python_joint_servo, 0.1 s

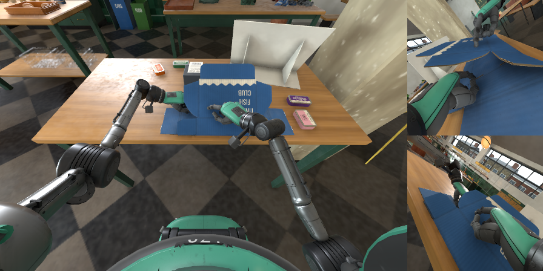R joints 9 15 -15 120 30 -51 -14, 516 -66 848, 40 26 -88, 73 50 48, 0, tips 33 78 95, 29 111 121, 5 40 64, -10 37 58, -22 37 55. L joints 53 11 -17 49 76 -76 -80, 620 79 787, 7 -35 -93, -18 92 -36, 0, tips 33 -78 95, 29 -111 121, 6 -40 64, -10 -37 58, -22 -38 54. Torso joints 223. Base. Head 0 46. Camera 141 0 1263, 58 0 -81, 0 -100 0
right.servo_j([0.158, 0.264, -0.255, 2.086, 0.531, -0.894, -0.249])
right.gripper.move(0.000)
right.move_thumb(0.033, 0.078, 0.095)
right.move_index(0.029, 0.111, 0.121)
right.move_middle(0.005, 0.040, 0.064)
right.move_ring(-0.010, 0.037, 0.058)
right.move_little(-0.022, 0.037, 0.055)
left.servo_j([0.929, 0.190, -0.304, 0.851, 1.331, -1.333, -1.402])
left.gripper.move(0.000)
left.move_thumb(0.033, -0.078, 0.095)
left.move_index(0.029, -0.111, 0.121)
left.move_middle(0.006, -0.040, 0.064)
left.move_ring(-0.010, -0.037, 0.058)
left.move_little(-0.022, -0.038, 0.054)
torso.move(0.223)
base.move(0.000, 0.000, 0.000)
head.move(-0.001, 0.801)

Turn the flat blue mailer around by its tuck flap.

right.servo_j([0.159, 0.264, -0.256, 2.081, 0.529, -0.900, -0.248])
right.move_index(0.027, 0.102, 0.124)
right.move_little(-0.021, 0.037, 0.055)
left.servo_j([0.935, 0.189, -0.317, 0.836, 1.313, -1.331, -1.404])
left.move_thumb(0.033, -0.077, 0.095)
left.move_index(0.028, -0.092, 0.126)
